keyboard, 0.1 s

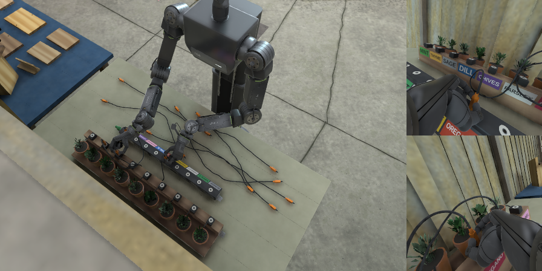R -393 1196 589, -15 43 -89, -99 -12 11, 2, tips 15 29 90, 15 49 91, 5 38 53, -8 36 47, -19 36 43. L -184 1262 597, -79 57 -20, -20 6 98, 2, tips 16 -29 90, 15 -49 92, 5 -38 52, -8 -37 46, -19 -35 43. Base. Camera 1314, 0 87 50, 100 0 0

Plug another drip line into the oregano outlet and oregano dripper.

R> f2 i1 j1 x2 L> d1 f2 l2 x2
